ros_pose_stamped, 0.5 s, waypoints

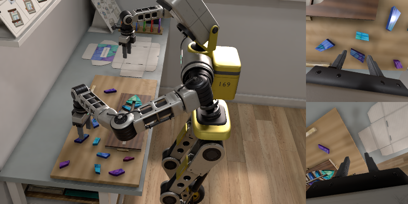R 389 -402 169, 0 0 -100, -29 -96 0, 45. L 512 137 70, -1 1 -100, 22 98 0, 61. Base. Camera 180 1257 1097, 3 -80 -60, -100 -6 3
right_pose: {position: {x: 0.3894, y: -0.4021, z: 0.1694}, orientation: {x: -0.989, y: 0.146, z: 0.000, w: 0.001}}
right_gripper: {position: 0.0452}
left_pose: {position: {x: 0.5125, y: 0.1374, z: 0.0699}, orientation: {x: -0.110, y: -0.994, z: -0.002, w: 0.004}}
left_gripper: {position: 0.0606}
base: {forward: 0.0000, left: 0.0000, turn_left: 0.000}

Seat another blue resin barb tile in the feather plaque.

right_pose: {position: {x: 0.3894, y: -0.4019, z: 0.1694}, orientation: {x: -0.989, y: 0.146, z: 0.000, w: 0.001}}
left_pose: {position: {x: 0.5184, y: 0.1414, z: 0.0560}, orientation: {x: -0.090, y: -0.996, z: -0.003, w: 0.002}}
base: {forward: -0.0001, left: 0.0000, turn_left: 0.000}
